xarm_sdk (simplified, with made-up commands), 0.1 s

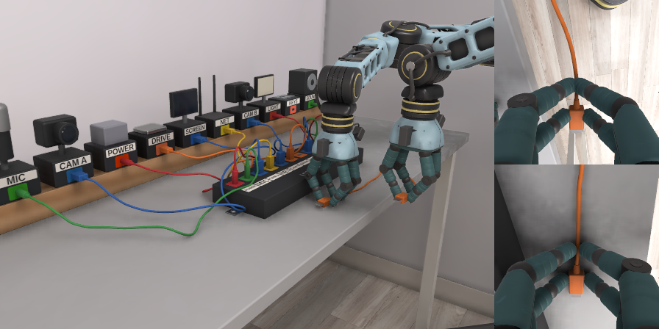R 563 -1 15, 0 0 -100, -58 81 0, 2, tips 18 -8 131, 19 10 131, -19 15 131, -19 -17 131. L 461 109 62, 0 0 -100, -55 83 0, 0, tips 19 2 131, 19 -7 132, -19 -13 131, -19 13 131. Base. Camera 887 817 369, -17 -93 -32, -98 18 0
right.set_servo_cartesian([562.6, -0.6, 15.0, -179.9, 0.1, -144.6])
right.set_gripper_position(12)
right.move_thumb(18.3, -7.7, 131.1)
right.move_index(18.6, 10.1, 131.1)
right.move_middle(-18.6, 15.4, 131.1)
right.move_ring(-18.6, -16.5, 131.1)
left.set_servo_cartesian([460.9, 109.4, 61.8, 179.9, 0.0, -146.6])
left.set_gripper_position(0)
left.move_thumb(18.6, 2.4, 131.2)
left.move_index(18.6, -6.9, 131.6)
left.move_middle(-18.6, -12.8, 130.8)
left.move_ring(-18.6, 13.1, 130.9)
base.move(0.0, 0.0, 0.0)

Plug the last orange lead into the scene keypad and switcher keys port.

right.set_servo_cartesian([562.6, -0.9, 13.3, -179.9, 0.0, -144.7])
right.set_gripper_position(0)
right.move_thumb(18.3, -2.7, 131.1)
right.move_index(18.6, 5.1, 131.1)
right.move_middle(-18.6, 14.8, 130.5)
right.move_ring(-18.6, -17.0, 130.9)
left.set_servo_cartesian([461.3, 109.2, 61.7, 179.9, 0.0, -146.6])
left.move_thumb(18.9, -31.7, 103.8)
left.move_index(18.6, 38.3, 88.4)
left.move_middle(-18.6, 32.7, 92.2)
left.move_ring(-18.6, -32.6, 92.2)
